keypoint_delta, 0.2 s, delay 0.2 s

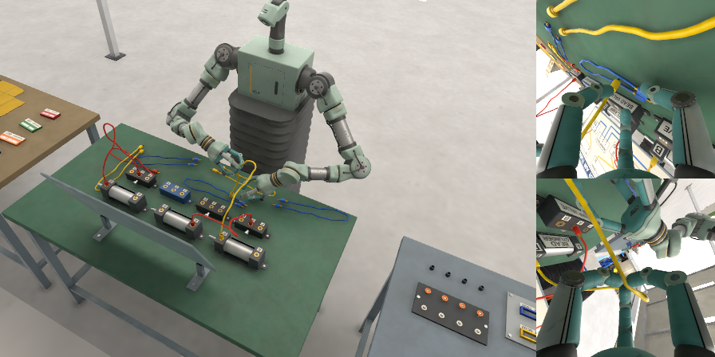R -53 1027 1050, 80 34 -49, 52 -81 27, 8, tips 0 -12 132, 10 5 132, -11 6 133. L -29 1185 1067, -76 64 7, 64 76 -10, 43, tips 0 33 148, 24 -14 147, -24 -14 147. Base. Camera 1234, 4 71 70, 100 -6 0

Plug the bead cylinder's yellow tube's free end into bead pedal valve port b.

R500500500504494502496506498t500503498i495498497m506497496 L523438502532518501524538500t500496499i500500500m500500500 B500500500
